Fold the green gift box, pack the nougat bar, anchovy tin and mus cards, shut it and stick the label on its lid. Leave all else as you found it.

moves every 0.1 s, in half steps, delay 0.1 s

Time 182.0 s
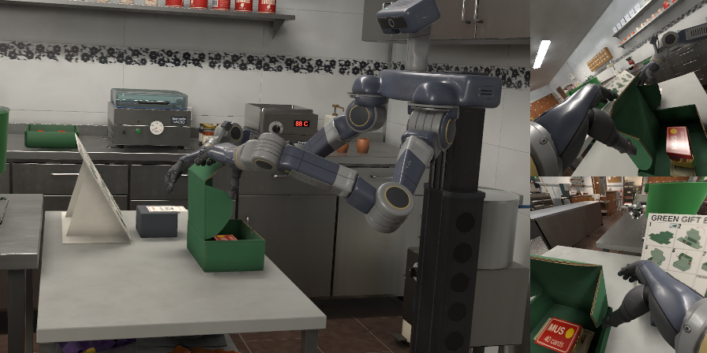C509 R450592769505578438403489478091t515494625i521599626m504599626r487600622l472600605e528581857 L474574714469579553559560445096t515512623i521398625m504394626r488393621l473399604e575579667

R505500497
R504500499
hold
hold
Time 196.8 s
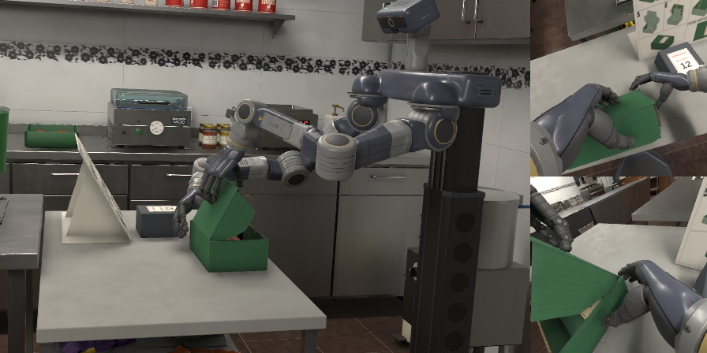C509 R459619767548564440420504440090t515495624i521599626m504599626r487600622l472600605e526586846 L477590751514590542589470535080t516504624i521413626m504404625r488403622l473408608e544553682

L516538504484502542500t500486501i500499500m500504500r500501500l500503501
L510536501486500538500r500501500
R502500498 L508532501489500535500r500501500
L508530501491500531500r500501500
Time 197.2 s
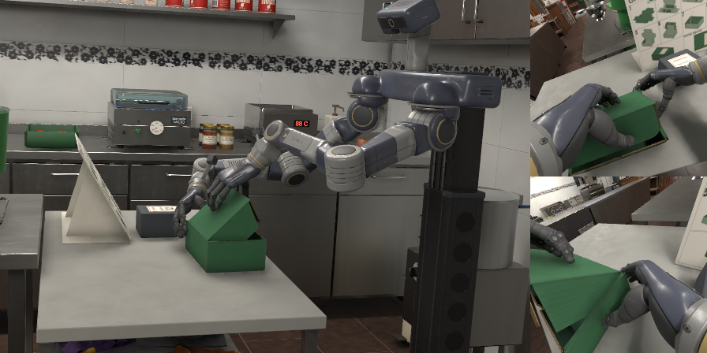C509 R459619767548564440420504440090t515495624i521600625m504599626r487600622l472600605e526586845 L479599752484594530594505535073t516498625i521412626m504407626r487405622l473410609e550561676

L510526501492498527500m500501500r500501500e515526496
Ri500499500 L512522502492498525500r500501500e512522498
L508514501496500516500t499491500i500502500m500503500l500501500
Ri500498500 Lt499490500i500503500r500501500
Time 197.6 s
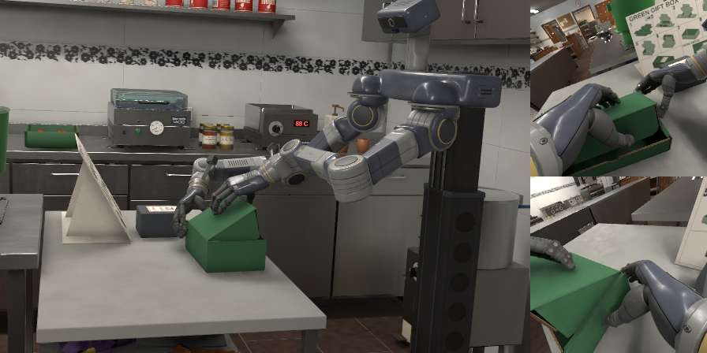C509 R459619767548564440420504440090t515495624i521600625m504599626r487600622l472600605e526586845 L481603752469591526591521535071t516496625i521412626m504408626r487406622l473410609e553565676

Li500503500m500503500l500501500
L502500500500500500500t500491500i500504500m500504500r500502500l500501500
Lt500494500i500502500
Li500502500m500505500l500501500
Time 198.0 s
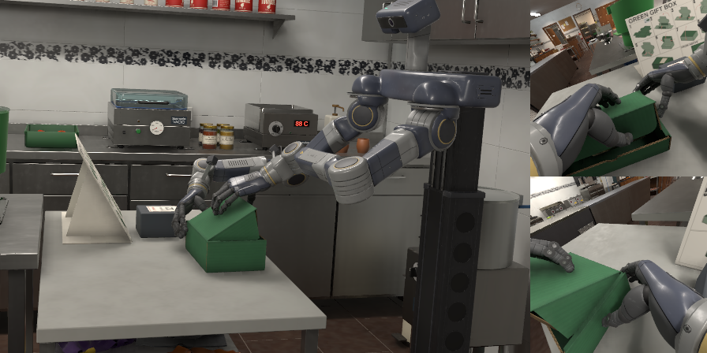C509 R459619766548564440420504440090t515495624i521600625m504599626r487600622l472600605e526586845 L481603752468591526591522534066t516493625i521415626m504408626r487406621l473412609e553565676

Lr500502500
Lt500494500i500502500l500501500
L504504499499500504500
Ri500498501 L516512502496498516500
L523516506495498521500
R502498500 L518512505496500514500i500503500m500505499r500502500l500502501
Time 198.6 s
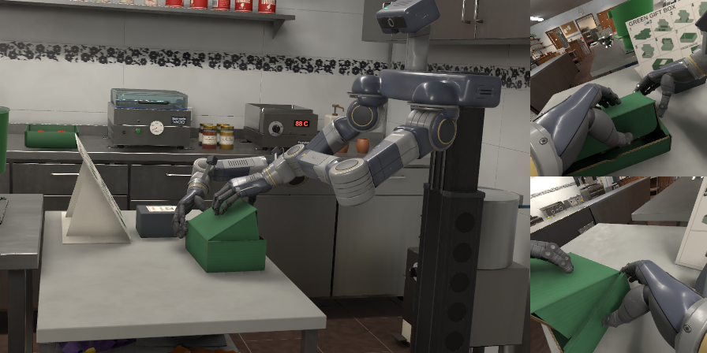C509 R459619767548564440420504440090t515495624i521599625m504599626r487600622l472600605e526586845 L482604753461589524589530534066t516493625i521415626m504409626r487407621l473413609e555569676

Ri500499500 L508506501499500506500
Ri500501500
Lt500494500r500503500l499500500
R502498498
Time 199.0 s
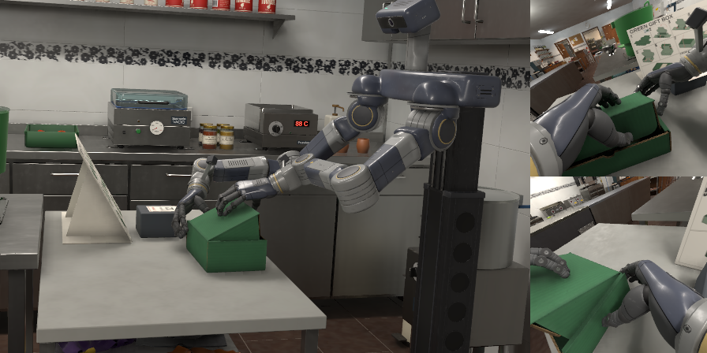C509 R459619767548564440420504440090t515495624i521599626m504599626r487600622l472600605e526586845 L483605753457587523588535533065t516493625i521416626m504410625r487407621l473413609e556570676

hold
Ll500501500
R502498498
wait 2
R501496494502500502500t500501500l500501500 L510504498500502476500e488478498
R499496492505500505500t500510500i500491500m500491500r500491500l501494503 L517506496501504456500t500497500i500501500m500502500r500501500e478458497
R498498490505498505500t500512500i500489500m500489500r500489500l501491504 L514508498500502458500t500501500i500499500m499501500r500501500
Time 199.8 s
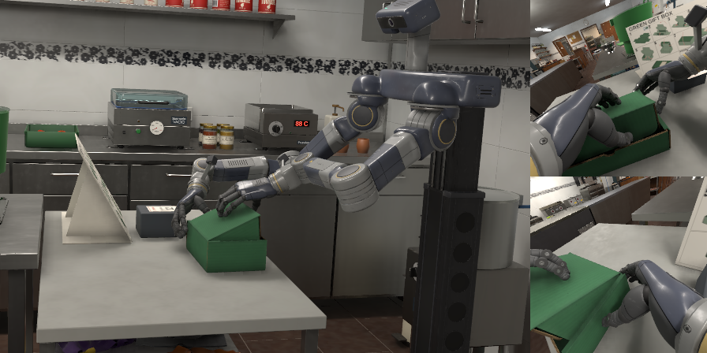C509 R459619766548565441420504440089t515495625i521599626m504599626r487600622l472600605e525585845 L484605753463590523590528533065t516492625i521416626m505409625r487407621l473413609e555568676

R495496493505502505500t500511499m500489499r500489500l500489504 L512514502497500463500t500502500i500499500r499500500
R487488518508518513500t500510500i500501500m500489500r500489500l500488502 L508514503497500467500r499500500
R481478544510534526500t501512500i500505500m500488500r500489500l500488501 L504512503497500469500m500502500r500501500
R482470552510536540500t500512500m500488500r500489500l500489500 L501514504494500475500r501500500l500499500
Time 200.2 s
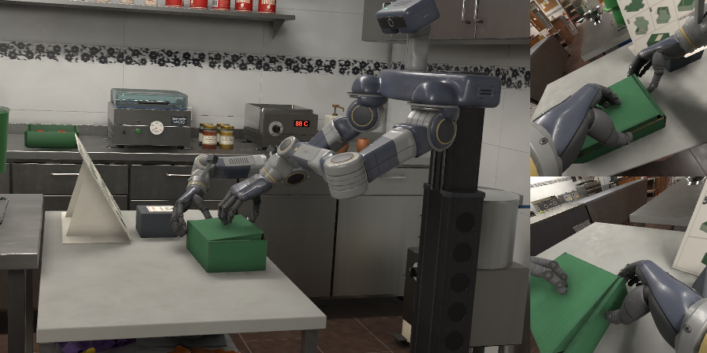C509 R457618766541570442417502444066t515507624i521590626m504586625r487587622l473587610e526585847 L487608753490597522595502531066t516492625i521416626m504408625r487407621l473413609e550563678

R484466550511528550500t500510500m500487500r500488500l500490500 L501514504493500481500r501502500
R492470553512524552500t500509500i500502500m500489500r500488500l500491500e564530532 L502508500496500489500m500502501r500503500
R500478557513524550500t500508500m500494500r500494499l500497500 L504506499m500503501
R509488560513524550500t500503499i500497500m500498499r500505499l500506500 L504490499
